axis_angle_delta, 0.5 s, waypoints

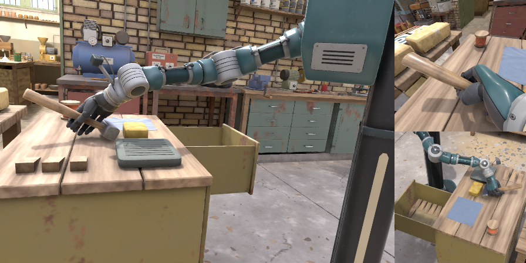R 675 253 826, 30 60 -74, 84 -53 -9, 0, tips 16 46 120, 25 51 123, 4 48 122, -13 51 122, -27 56 109. Camera 17 804 1026, 42 -88 -23, -89 -45 8

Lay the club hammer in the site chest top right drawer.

position: 0.0 0.0 0.6; rotation: 0.98 0.19 0.06 4.8; thumb: 0.4 1.8 -0.8; index: -0.5 -1.5 -0.7; middle: 0.0 -0.6 -0.2; ring: 0.0 -0.3 0.0; little: 0.0 -0.1 0.0
